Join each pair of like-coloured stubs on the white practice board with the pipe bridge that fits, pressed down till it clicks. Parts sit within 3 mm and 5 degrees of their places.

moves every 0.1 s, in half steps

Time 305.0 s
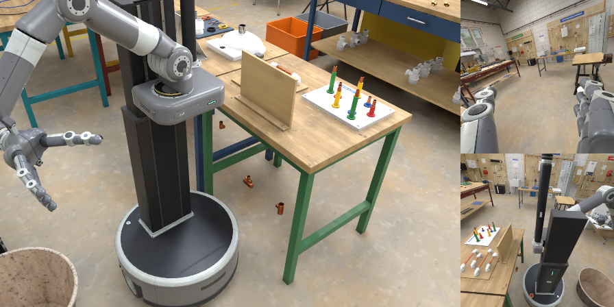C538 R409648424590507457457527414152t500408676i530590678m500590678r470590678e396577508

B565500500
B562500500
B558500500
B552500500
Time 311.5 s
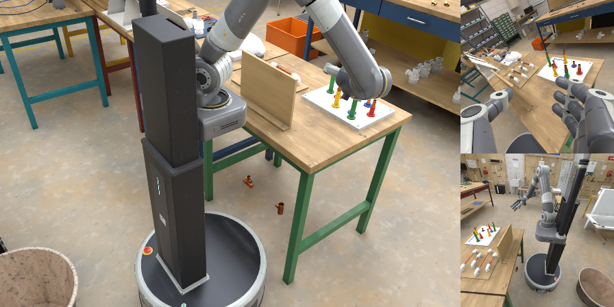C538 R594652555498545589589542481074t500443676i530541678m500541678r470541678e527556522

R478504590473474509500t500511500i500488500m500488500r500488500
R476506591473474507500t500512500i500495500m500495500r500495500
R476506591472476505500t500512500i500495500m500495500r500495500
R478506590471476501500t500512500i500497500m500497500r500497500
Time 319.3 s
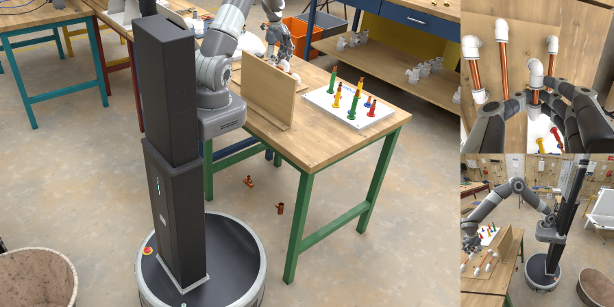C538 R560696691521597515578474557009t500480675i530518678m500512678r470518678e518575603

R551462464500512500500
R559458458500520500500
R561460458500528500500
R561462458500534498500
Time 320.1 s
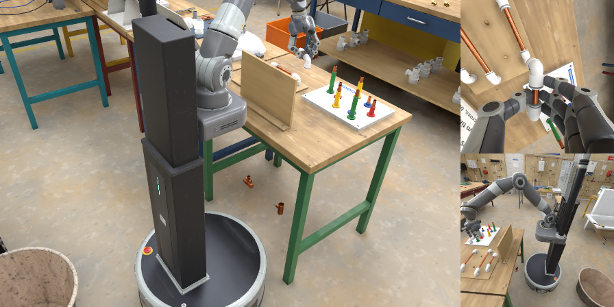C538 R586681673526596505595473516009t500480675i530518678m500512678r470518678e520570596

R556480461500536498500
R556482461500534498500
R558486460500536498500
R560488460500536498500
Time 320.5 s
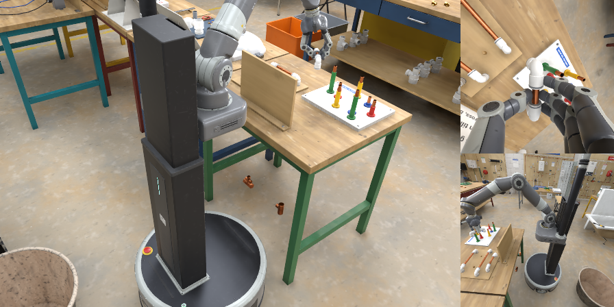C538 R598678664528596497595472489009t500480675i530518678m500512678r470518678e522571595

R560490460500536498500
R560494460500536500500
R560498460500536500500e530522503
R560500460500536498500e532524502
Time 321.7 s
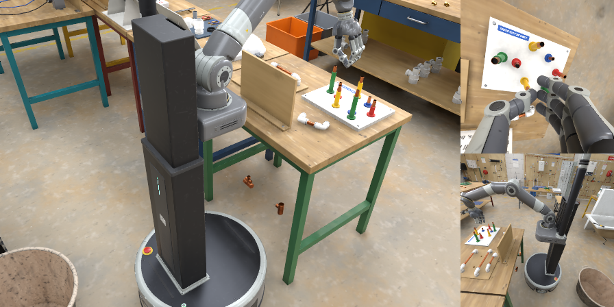C538 R626677645523596482573471438000t500488676i530508678m500509679r470508678e536583598

Ri500499500m500497499r500499500
R500500498
R489502488500502500500t500499499i500503500m500500499r500502500
R479504474502504500500t500491500i500511500m500509499r500511500
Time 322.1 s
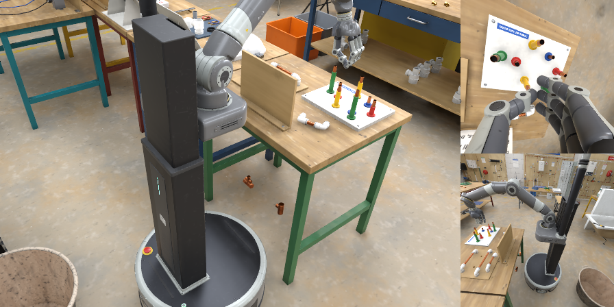C538 R624678643523596482573471438000t500488676i530509678m500509679r470508678e536582597

R467510461506514500500t500485500i500517500m500511499r500517500
R461518452509524502500t500485500i500515500m500516499r500516500
R463522454511530503500
R467520459513532503500m500507500
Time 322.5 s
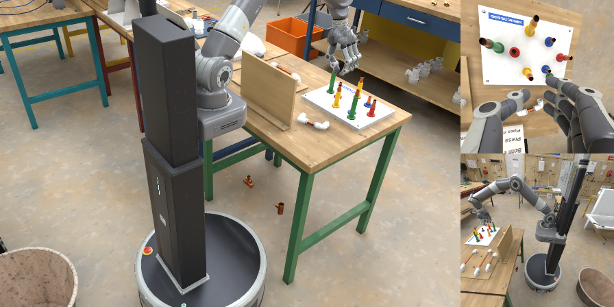C538 R616682634519597485560477423027t500473676i530525678m500524678r470525678e531574592

R470518462513534503500i500502500
R470518464513534503500
R472518464513534503500
R472518462511534503500
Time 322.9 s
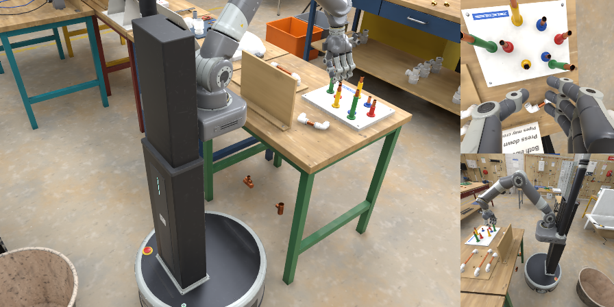C538 R610686625514599491537487408030t500472675i530526678m500525678r470526678e528568587

R470518462511534503500
R470520464513534503500
R470520464513534503500
R472520464513534503500
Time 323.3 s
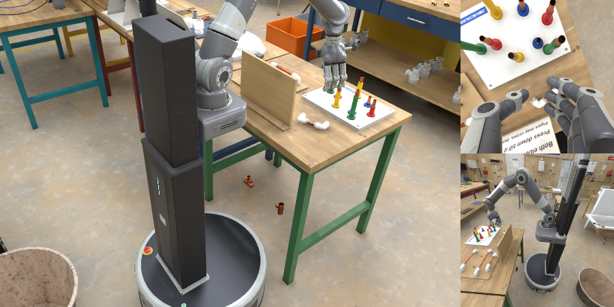C538 R603691618510599498511497401030t500472675i530526678m500525678r470526678e525564582

R472520464513534503500
R470522464513534503500
R471522466513534501500
R473524466513532501500
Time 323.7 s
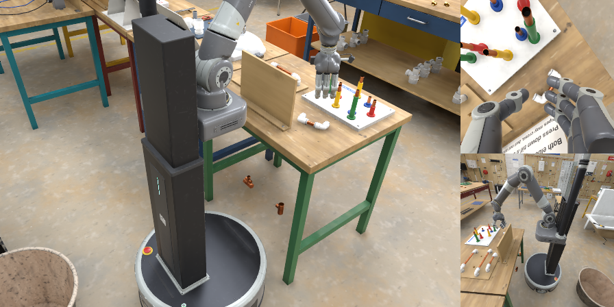C538 R596696610510599505485507401030t500472675i530526678m500525678r470526678e523560577

R473524466513532503500
R473528466513534503500
R473530468513534503500
R473534468513534503500
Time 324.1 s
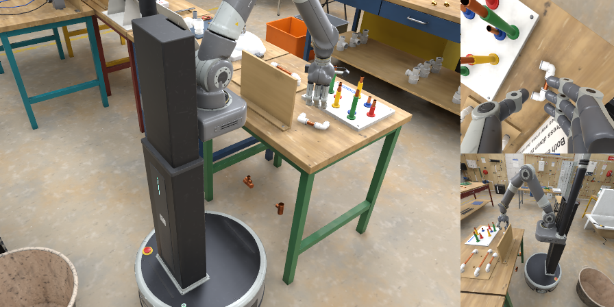C538 R590702603510599513459516410030t500472675i530526678m500525678r470526678e523558573

R474544470511530501500
R476552471509526502500
R483550482507518502500
R492540492
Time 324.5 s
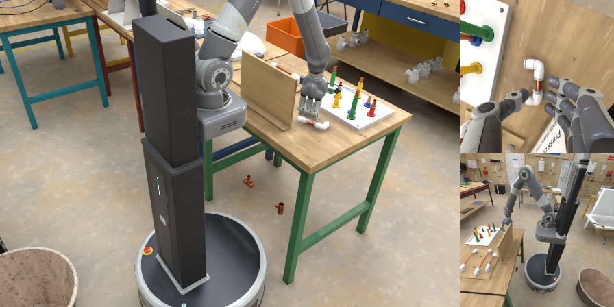C538 R586713598512598517444520419030t500472675i530526678m500525678r470526678e529560570

R498522499502502500500
R500506502
R500500498
hold
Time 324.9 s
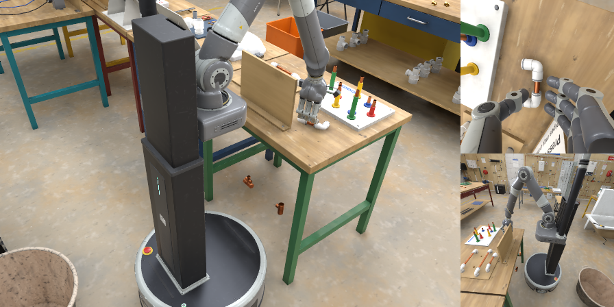C538 R586715598512598517444521420030t500472675i530526678m500525678r470526678e531561569

hold
R501516504
R503536505499500502500
R503542505
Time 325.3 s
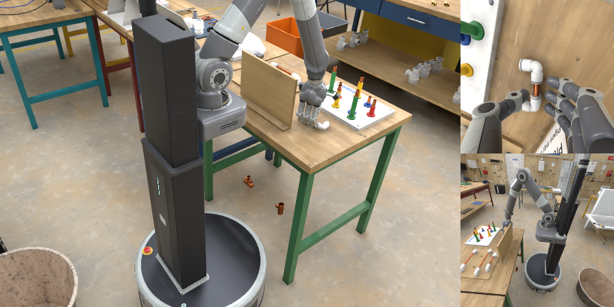C538 R586720598511598517444520420030t500472675i530526678m500525678r470526678e534564570

R503538505
R503530503
R501524504
R500514502
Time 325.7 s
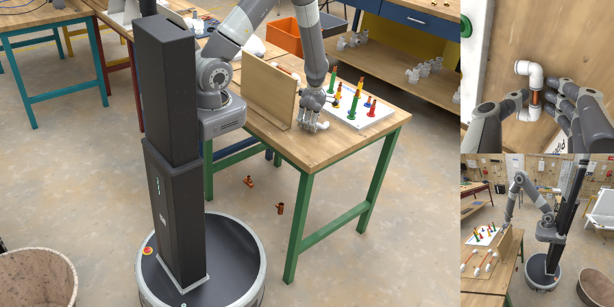C538 R587726599511598516444520420030t500472675i530525677m500525678r470526678e540569572

hold
Rt500504500i500496500m500496500r500496500
hold
Rm500496500
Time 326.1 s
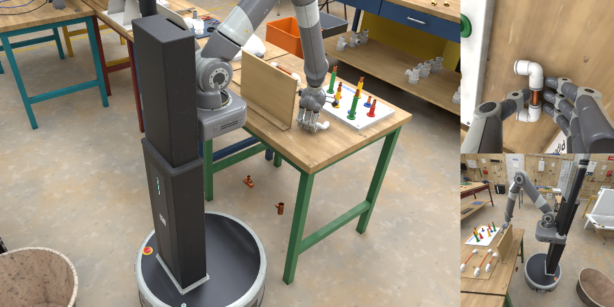C538 R587726599511598517444520420024t500475675i530522677m500522678r470523678e541569572

Rt500504500i500496500m500496500r500496500
Rt500504500m500496500r500496500
Rt500504500i500496500m500496500r500496500
Rt500504500i500496500m500496500r500496500
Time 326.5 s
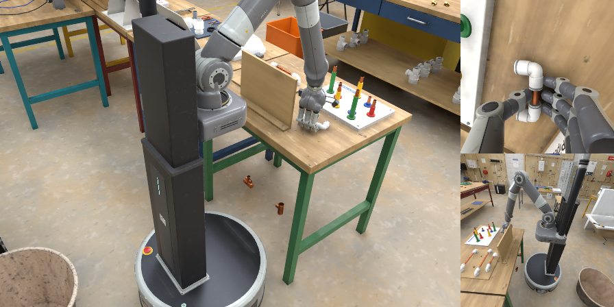C538 R587726599511598517444520420016t500478676i530519678m500518678r470519678e541569571

Rt500499500i500501500m500496500r500501500
Rm500496500
Rm500496500
Rm500496500
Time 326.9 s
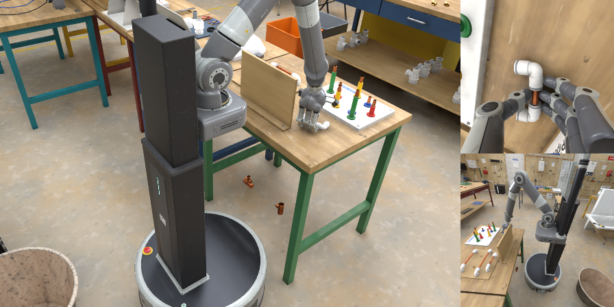C538 R587726599511598517444520420013t500477676i530520678m500513678r470520678e541569571

Rm500496500
Rt500502500m500500499r500499500
Rt500509497i500496499m500497498r500496499
Rt500515495i500493498m500494497r500493498
Rt500516494i500492498m500492497r500492498
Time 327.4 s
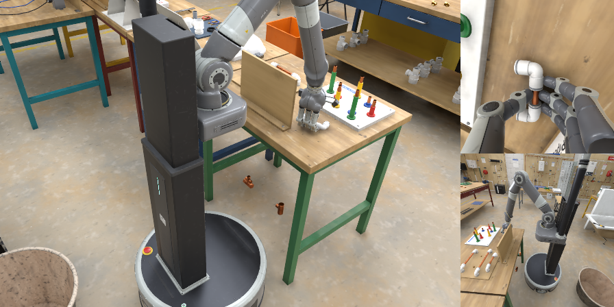C538 R587726599511598517444520420009t500480675i530519677m500513677r470519678e541569571

R500496500i500492497m500491496r500492497
R500488500r500491497
R500476500t500514494i500492497m500490497e486486493
R500468500i500492498m500491497e478480493
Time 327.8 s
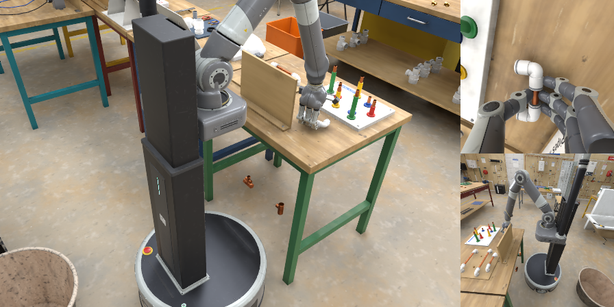C538 R587723599511598517444520420008t500480675i530518677m500512677r470518677e539567571

R502458500t500515494
R502444501
R503438503
R505444503
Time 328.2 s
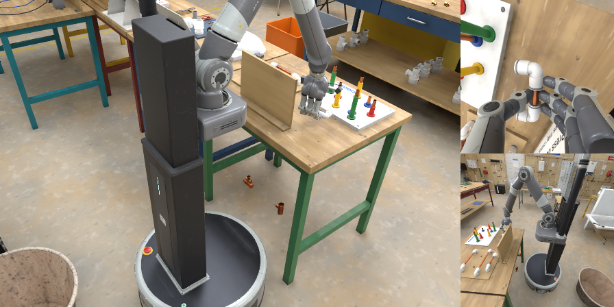C538 R587711600511598517444520420008t500480675i530518678m500512677r470518677e530561570

R507460502
R505482503
hold
R500500500
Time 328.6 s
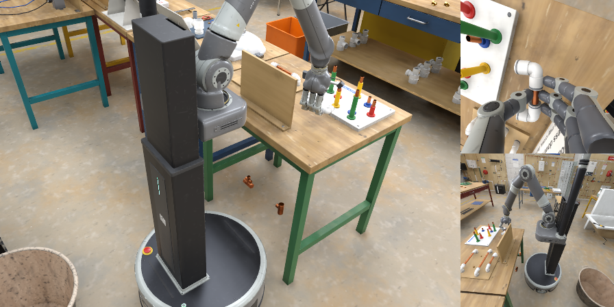C538 R588707600511598517444520420008t500480675i530518678m500512677r470518677e526559570

hold
R502496500496496501500
R504490501486490503500
R509488502478488503500
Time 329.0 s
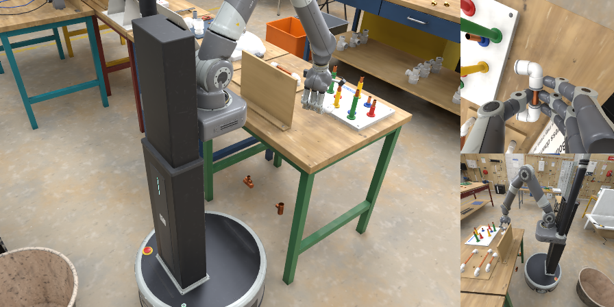C538 R589706600509599511448514416008t500480675i530518678m500512677r470518677e525559573

R511492501472484503500
R511498501470482504500
R511500501470482504500
R510502499468482504500
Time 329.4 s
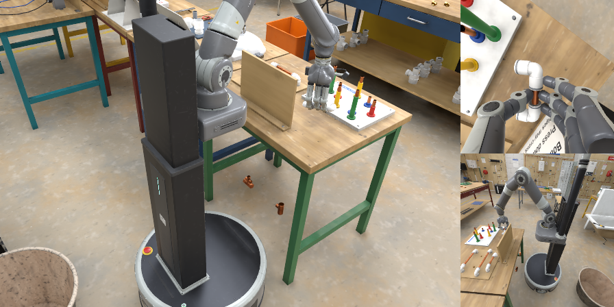C538 R591705600506599490460493409008t500480675i530518678m500512677r470518677e522564585

R508504500468484502500
R509506502468484502500
R509506502470482504500
R509506502470482504500
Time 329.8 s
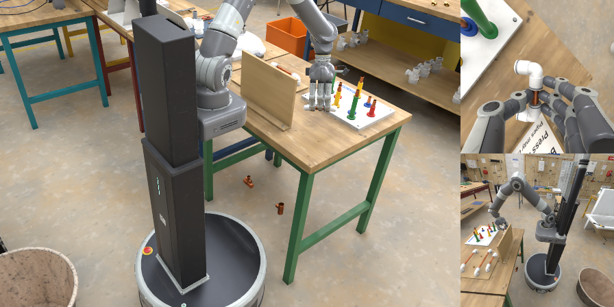C538 R593706599506594468472470409008t500480675i530518678m500512677r470518677e521571597

R509504502468482502500
R509506502468482502500
R507508502470482504500
R506508500470482504500
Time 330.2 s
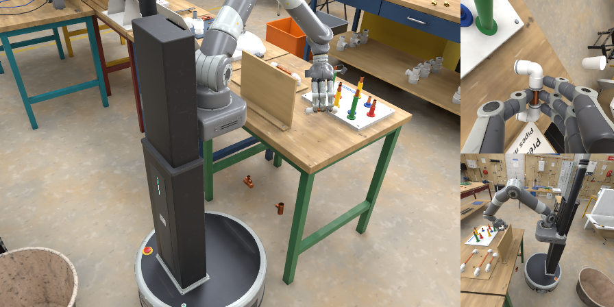C538 R595707599509584447486449415008t500480675i530518678m500512677r470518677e520581608

R506508500470482504500
R504510501470482504500
R506510500470482504500
R504510501470482504500
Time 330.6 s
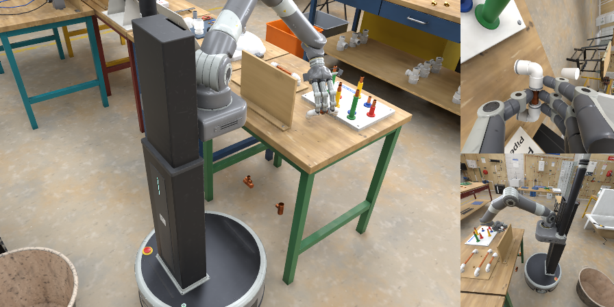C538 R596709599515571431499430428008t500480675i530518678m500512677r470518677e518592617

R504510501469482502500e492552533
R502512501469482502500e489554532
R502512500470484504500e486558533
R502514500472484503500
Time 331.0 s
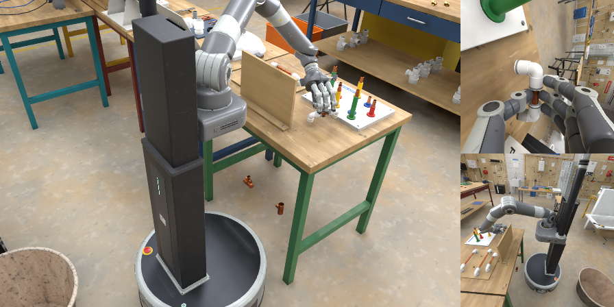C538 R597711599524554419509416447008t500480675i530518678m500512677r470518677e516604624

R502518500474484503500
R500524500480488503500
R500530500490494501500
R500530498
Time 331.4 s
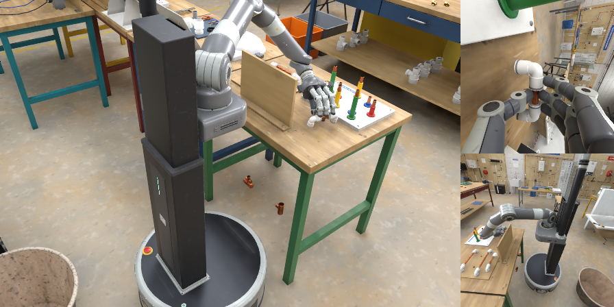C538 R598716599529544415514410458008t500480675i530518678m500512677r470518677e514615629

R500526498
R500518500
R500516500
R500512500i500491496m500492497
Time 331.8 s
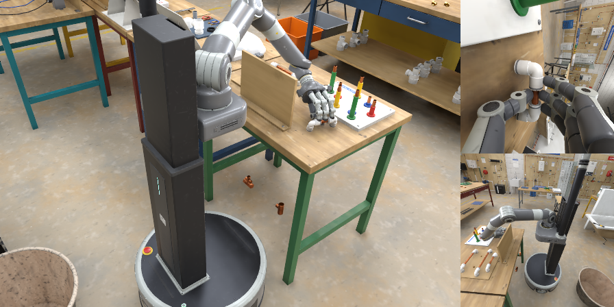C538 R597721598529544415514410458008t500480675i530518678m500512677r470518677e514619630

hold
hold
hold
Rt500509497i500495499m500495499r500495499
Rt500501500i500499500m500499500r500499500
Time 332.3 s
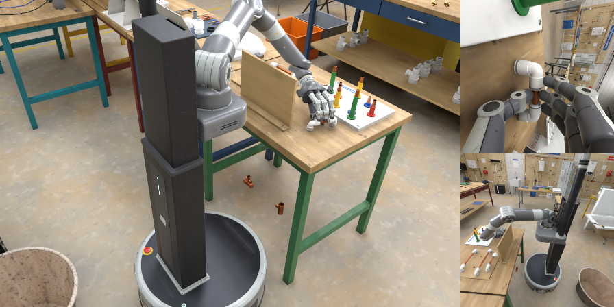C538 R597721599529544415514410458009t500480675i530519678m500513678r470519678e515619630

Rt500499500i500501500m500501500r500501500
Rt500497500i500502500m500502500r500502500
Rt500496499i500503499m500503499r500503499
Rt500493500i500506500m500508500r500506500
